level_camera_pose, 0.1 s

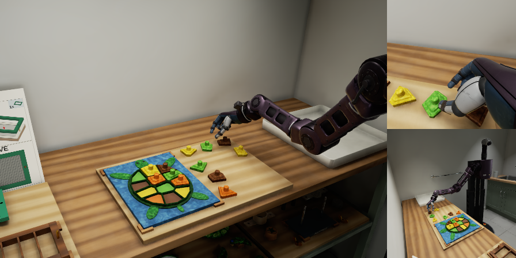R 104 604 1183, -56 79 -24, -39 0 92, 15, tips 13 20 105, 13 59 106, 5 37 62, -8 34 55, -18 33 50. Base. Camera 679, 2 45 89, 100 -4 0
R526651546444579476461500592015t500500500i500500500m500500500r500500500l500500500 B500500500

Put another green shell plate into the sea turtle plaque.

R523655544444579476461500592015r500500499
